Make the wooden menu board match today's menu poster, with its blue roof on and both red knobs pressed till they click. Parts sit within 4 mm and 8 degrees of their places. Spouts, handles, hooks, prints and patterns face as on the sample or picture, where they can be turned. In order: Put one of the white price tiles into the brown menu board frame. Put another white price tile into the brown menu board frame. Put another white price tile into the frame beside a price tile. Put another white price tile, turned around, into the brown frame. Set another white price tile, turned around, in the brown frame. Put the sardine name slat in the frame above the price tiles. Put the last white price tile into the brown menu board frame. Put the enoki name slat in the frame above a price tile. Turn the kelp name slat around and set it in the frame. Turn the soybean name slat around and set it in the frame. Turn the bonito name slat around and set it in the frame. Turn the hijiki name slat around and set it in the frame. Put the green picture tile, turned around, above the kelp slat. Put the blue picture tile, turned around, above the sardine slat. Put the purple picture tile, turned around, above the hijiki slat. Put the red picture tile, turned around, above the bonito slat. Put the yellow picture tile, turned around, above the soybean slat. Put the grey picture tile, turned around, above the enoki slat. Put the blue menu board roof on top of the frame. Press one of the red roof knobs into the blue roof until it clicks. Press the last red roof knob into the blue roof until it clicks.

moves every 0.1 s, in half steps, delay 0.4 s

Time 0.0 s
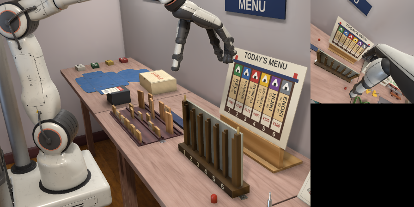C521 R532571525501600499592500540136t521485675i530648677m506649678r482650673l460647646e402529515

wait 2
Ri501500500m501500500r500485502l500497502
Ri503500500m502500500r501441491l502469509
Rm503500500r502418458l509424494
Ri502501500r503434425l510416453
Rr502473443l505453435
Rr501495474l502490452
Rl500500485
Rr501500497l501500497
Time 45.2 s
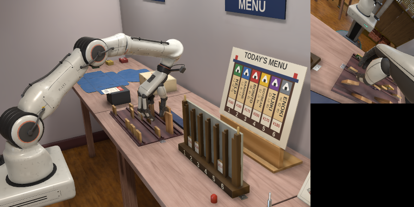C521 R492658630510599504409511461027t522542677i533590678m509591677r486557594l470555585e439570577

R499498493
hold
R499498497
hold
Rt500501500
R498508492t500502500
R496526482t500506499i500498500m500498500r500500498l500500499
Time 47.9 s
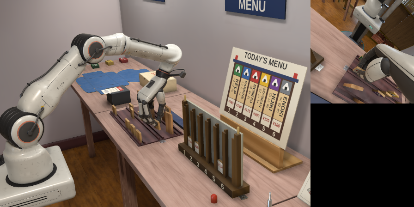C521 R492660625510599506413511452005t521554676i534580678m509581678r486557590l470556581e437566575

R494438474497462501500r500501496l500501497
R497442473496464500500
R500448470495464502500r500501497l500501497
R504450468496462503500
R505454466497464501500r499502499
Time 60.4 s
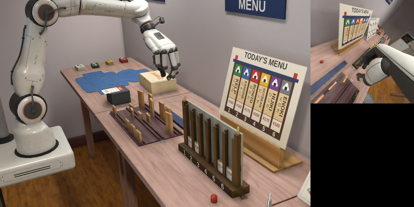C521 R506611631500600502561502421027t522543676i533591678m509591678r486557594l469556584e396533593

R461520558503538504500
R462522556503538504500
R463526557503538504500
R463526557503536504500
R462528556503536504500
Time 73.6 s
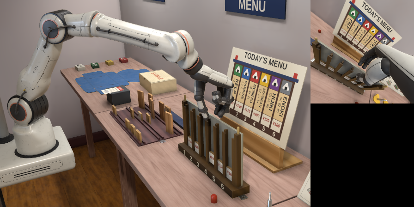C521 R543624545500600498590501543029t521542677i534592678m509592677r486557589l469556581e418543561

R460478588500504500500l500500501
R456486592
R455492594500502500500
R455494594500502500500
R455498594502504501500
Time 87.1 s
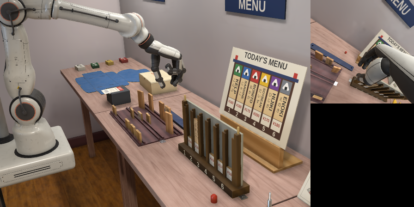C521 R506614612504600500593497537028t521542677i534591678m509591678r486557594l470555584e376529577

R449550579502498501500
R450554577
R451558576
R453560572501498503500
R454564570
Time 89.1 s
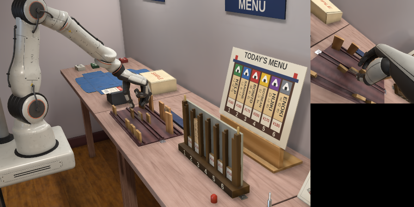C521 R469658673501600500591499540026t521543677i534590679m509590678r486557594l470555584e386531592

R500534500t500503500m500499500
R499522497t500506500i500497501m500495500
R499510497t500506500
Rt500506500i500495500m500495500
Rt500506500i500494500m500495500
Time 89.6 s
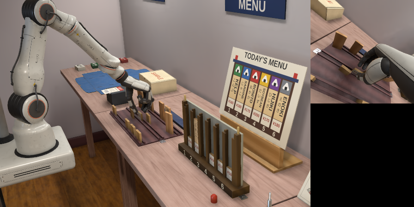C521 R471668677501600500591500541022t521545677i534588678m509588678r486557594l470555584e393534600

Rt500505500i500494500m500495500
Rt500501500i500494500m501500500
Rt500507498i499498499m500498499r500500499
Rt501513495i499496497m500495497r500500496l501501497
R500500496t502518494i498494497m499492497l501501496
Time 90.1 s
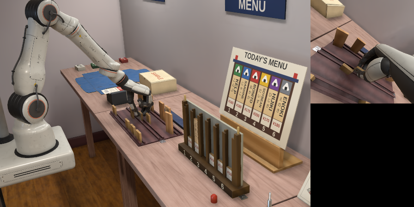C521 R471671676501600500591499541008t521553677i534583678m509582678r486557594l470555584e394535602

Rm499492496r500500496
R500498496t502515495r500500496l501501496
Rr500500496
Rm500493497r500501496l501501497
Rr500501496l500501497
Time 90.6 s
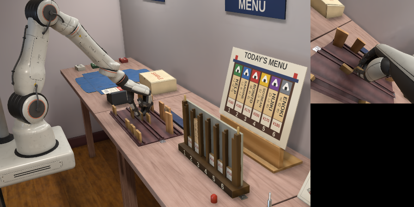C521 R471671676501600500591499540005t521555677i534581678m509581678r486557590l470556581e394535602

R499490497
R499470497r499501496l500501497
R501446494
R506422485
R512410470i499492497r500502498l500501499
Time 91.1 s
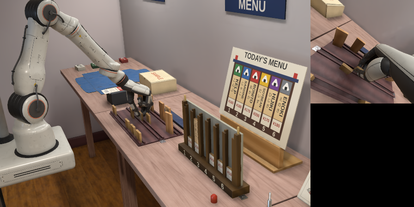C521 R471671676501600500591499541005t521555677i533581678m509580678r486558584l470558576e394535602

R518414451
R526426432
R532442417
R536454410500498500500
R538456407
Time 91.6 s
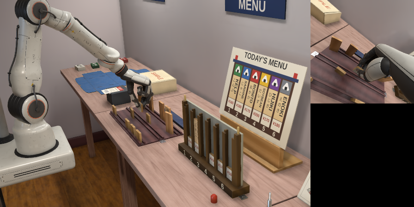C521 R473656673501600500591499540005t521555677i534581678m509580678r486559580l469559573e387531592

R538456407
R537458409
R537458409
R537458409498500499500
R539458410
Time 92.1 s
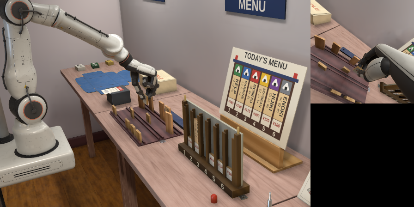C521 R482640651501600501591498541005t521554677i534581678m509580678r486560579l469560572e377529580

R540460408498498499500
R540464408
R542466409
R544470408
R547474407498500499500
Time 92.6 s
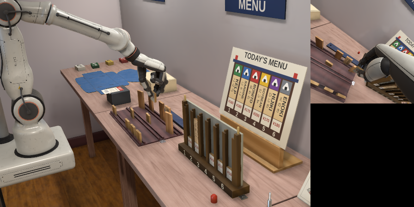C521 R492629626502600501591498541005t521554677i534581678m509580678r486560579l469560572e371528576

R549478408
R552482410
R555486409498500499500
R557490410
R557494410
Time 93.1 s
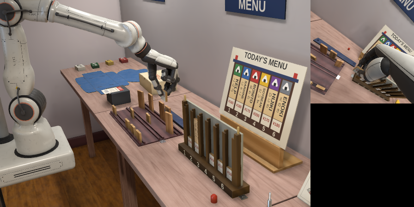C521 R504620601502600501591498542005t521554677i534581678m509580678r486560579l469560572e375529577

R558498413498500499500
R560500417
R561504424499500497500
R557506435
R546508455
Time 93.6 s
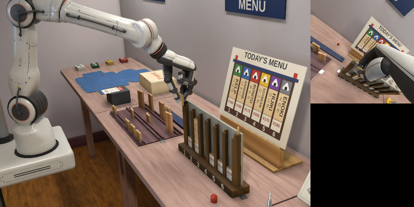C521 R519617577502600501590498543005t521554677i534581678m509580678r486560579l469560572e390530574

R532508476
R516504493
hold
hold
hold
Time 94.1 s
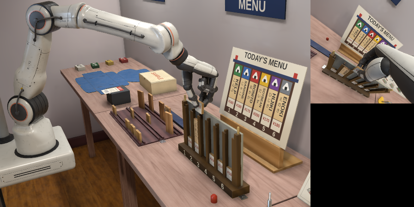C521 R535618558502600501590498543005t521554677i534581678m509580678r486560579l469560572e408536566

hold
hold
R496498503
hold
hold
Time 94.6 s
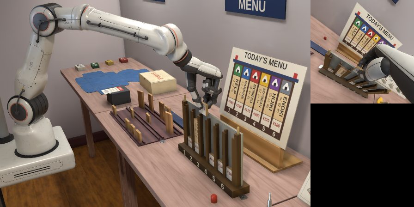C521 R537619557503600501590497543005t521554677i534581678m509580678r486560579l469560572e409537566

hold
R501500503498502499500
R503502502497504498500
R503506504
R501508503
R499512502
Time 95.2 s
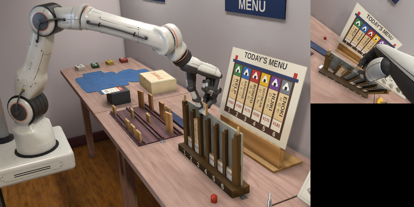C521 R537619557503600501590497543005t521554677i534581678m509580678r486560579l469560572e409537566

R498512499
R498512499
R498508499
R497504501
hold
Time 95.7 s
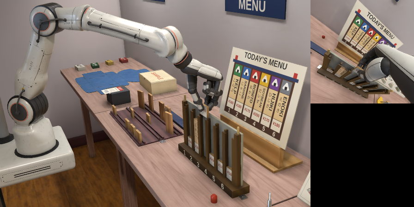C521 R538622558503600499591497541005t521554677i534581678m509580678r486560579l469560572e410537566

hold
Rt501508498i499497499m500496498
R497500501t500499500i500499500m500499500
Ri500501500m500501500
Rt500499500i500502500m500502500
Rt500499500i500503500m500503500
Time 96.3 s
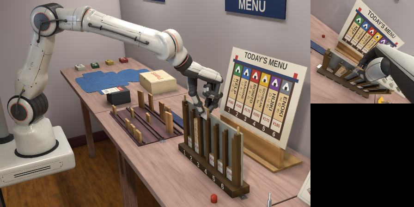C521 R538624558504600499591497541005t521554677i534581678m509580678r486560579l469560572e410538566

Rt500498500i500503500m500504501
Rt500491500i500508500m500510501r500500504l501498504
Rm500512501r500498505l500498504
Ri500504500r500496506l501497508
Rm500501500r500498507l500499505
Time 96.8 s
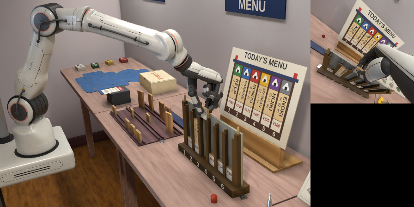C521 R538624558504600499591497541010t521551677i534584678m509582677r486560579l469560572e410538566

R497492501m500497500r500499506l500500504
R496472503r500501505l500500502
R492452514r500500503l501500502
R481444542r500500503l501500502
R471450573l501500502
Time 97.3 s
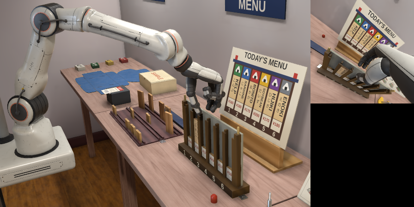C521 R538624558504600499591497541028t521543677i534591678m509593678r486557589l469556580e410538566

R465460588499500502500l500499502
R463470594l500499501
R462482598
R461490599502500501500
R462502598
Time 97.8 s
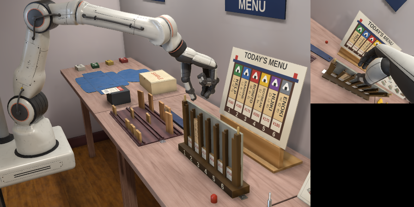C521 R534612569504600499591497541027t521543677i534591678m509591678r486557594l470556584e404535570

R462510598
R460522597501500503500
R462530593
R464538592
R465544588
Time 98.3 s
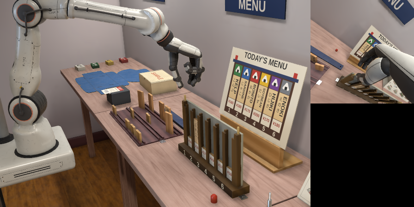C521 R524610596503600499591498541027t521543677i534591678m509591678r486557594l469555584e392531576

R467550584502500501500
R467554580
R468560578
R469564576
R472566571502500501500
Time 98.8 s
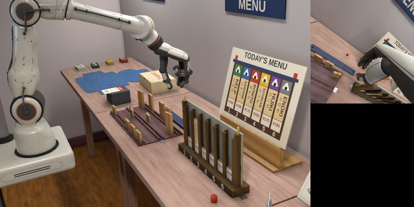C521 R514620621502600499591499540027t521543677i534591678m509591678r486557594l469555584e387530580

R474560563
R478548547
R485532531
R492516514
hold
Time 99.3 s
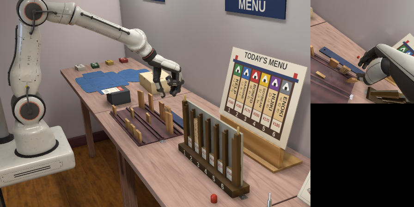C521 R506637642501600499592500540027t521543677i534591678m509591678r486557594l469555584e391531585

hold
hold
hold
R499498497
R500498496
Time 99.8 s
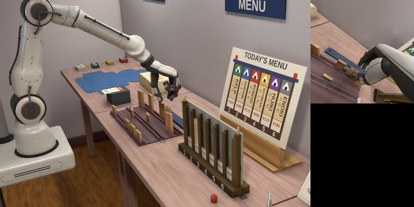C521 R504643648501600500591499540027t521543677i534591678m509591678r486557594l469555584e393532588

R500498496
hold
hold
R503512506t500502500i500499500m500499500
R506526515t500506499i499497500m500497499r500500498l501500499
R506536517t500502500i500498500r499500500l501500500
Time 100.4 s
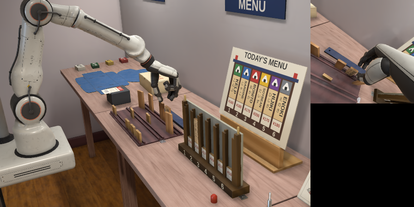C521 R504643648501600500591499540027t521543677i534591678m509591678r486557594l469555584e393532587

R506536515m500499500
R502534508t500498500r500500501
R501532503
R498530499
R499526497t500504500i500497500m500497500
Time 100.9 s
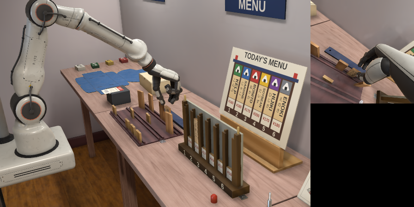C521 R506649651501600500591500540021t521546677i534588678m509588678r486557593l470555584e397533590

R499516497t500505500i500495500m500495500
R499508497t500505500i500494500m500494500
Rt500505500i500494500m500494500
Rt500505500i500494500m500494500
Rt500505500i500494500m500494500
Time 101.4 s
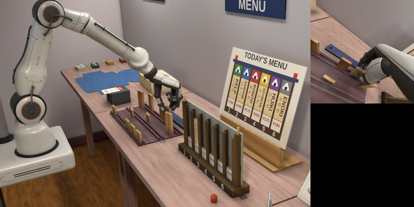C521 R506658652501600500591500540019t521547677i534587678m509587678r486557594l470555584e402535593

Rt500503499i499498499m500498499
R498494499t501509497i499497498m499497498r500501497l500500498
R498478499t501515494i498495497m499495496r500500496l501500496
R498452499t501516494i498493497m499493496r500500496
R498424499t501515495i498492497r500500496l501501496
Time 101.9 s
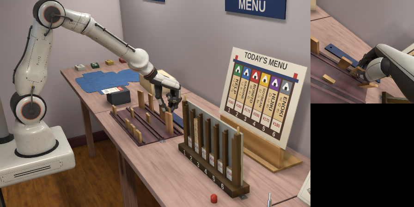C521 R506659652501600500591499540007t521551678i534579679m509579679r486557594l470555584e403535593

R498406499r500500496l501501496
R499394497r500501496
R499392493r500501496l500501497
R498398478
R500404459r499501496l500501497
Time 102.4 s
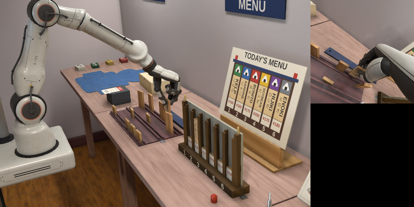C521 R506647652501600500592499540005t521553676i533580678m509579678r486557588l470556579e398534591

R500422434
R500438413r499501497l500501498
R500452402
R503458401r500502498l500501499
R505462400500500500500
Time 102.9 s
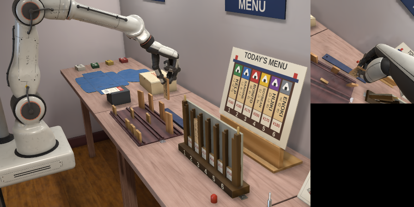C521 R506620646502600500592498540005t521553676i533579678m509579678r486558582l470558574e388530584

R512466397
R516470394
R521474397
R525480397
R531486398
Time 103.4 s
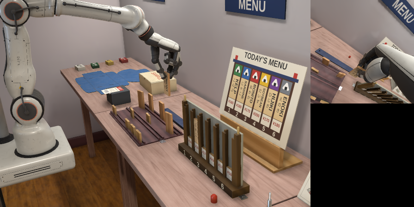C521 R507608620502600501591498540005t521553676i533579678m509579678r486560580l469559573e378529578

R536492399
R539494401
R544498401
R545500404
R545502406
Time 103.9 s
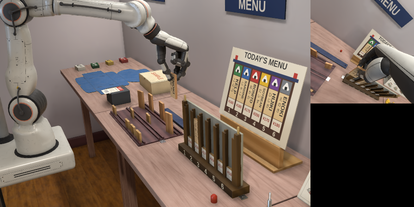C521 R514602592502600501591498541005t521553676i533579678m509579678r486560580l469559572e380529576

R546502405
R545504406
R545502406499500497500
R545502406
R545502404
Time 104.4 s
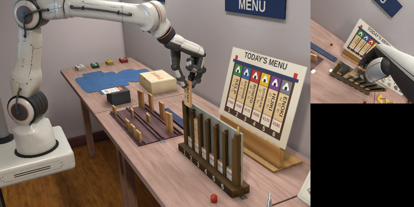C521 R526602565501600500591499541005t521553676i533579678m509579678r486560580l469559572e395532572

R545502406
R545502406
R548504414
R548506426
R545508447
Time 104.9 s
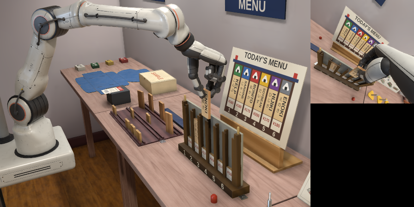C521 R539603539501600501591499541005t521553676i533579678m509579678r486560580l469559572e412539561

R537508470
R520504488
hold
hold
hold
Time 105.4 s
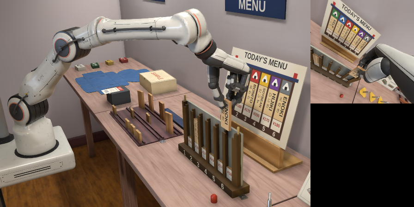C521 R552606520501600501591499541005t521553676i533579678m509579678r486560580l469559572e430556548

hold
hold
R498496503
R497496505
hold
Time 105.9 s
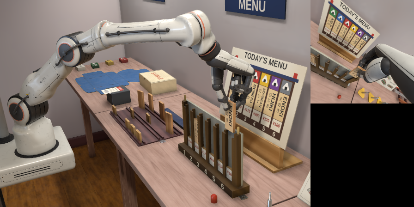C521 R554606519502600500591498540005t521553676i533579678m509579678r486560580l469559572e433560546

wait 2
R496500503501500498500
R496502503502498497500
R496504503
R499508502
R499514502
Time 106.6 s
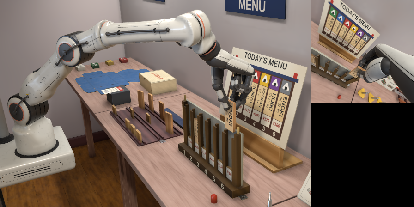C521 R554606519502600500591498540005t521553676i533579678m509579678r486560580l469559572e433560546

R496520503t500514496r499501499
R496518503
R497514501
R497508501
hold
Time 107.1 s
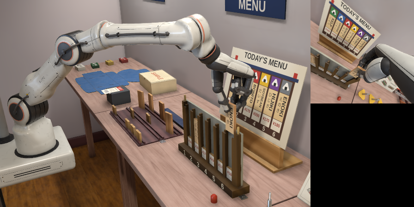C521 R554609520503600501591497541005t521553676i533579678m509579678r486560580l469559572e432559546

hold
R496510503
R496526503
R497532501
R497530501
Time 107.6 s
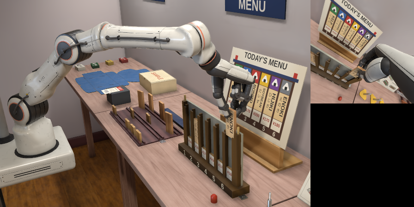C521 R554613520503600501591497541005t521553676i533579678m509579678r485561579l469559572e432558547

R496530500
R497528501t501511497i499494499m500494498
R497516501t500504499i500498499m500498499
Rt500499500i500501500m500501500
Rt500499500i500502500
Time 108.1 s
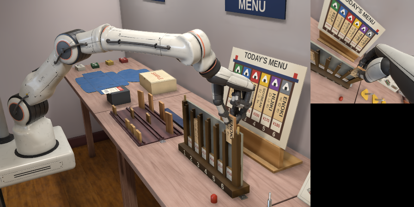C521 R554619520503600501591497541005t521553676i533579678m509579678r485561579l469559572e431558547

Rt500499500i500502500m500502500
Rt500498500i500502500m500503500
Rt500494500i500505500m500506500r500499502l500499502
Rt500492500i500508500m500508500r501496504l500500504
Rt501494500r500498508l501497507
